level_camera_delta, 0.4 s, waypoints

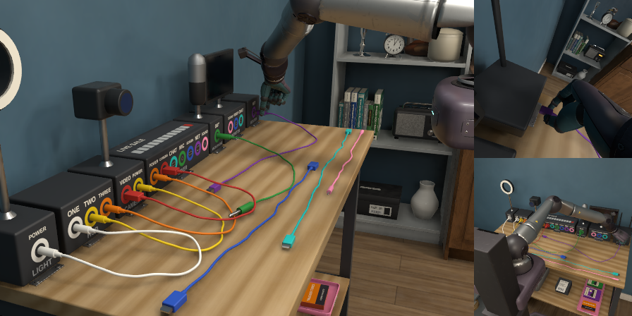R 87 349 1500, -24 96 12, 42 -1 91, 4, tips 17 32 125, 17 57 126, 7 45 62, -10 43 56, -22 42 51. Base. Camera 1196, 0 32 95, 100 0 0

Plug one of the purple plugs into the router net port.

R496500502500500500496t502518494i502482493m500500500r500500500l501499500 B500500500
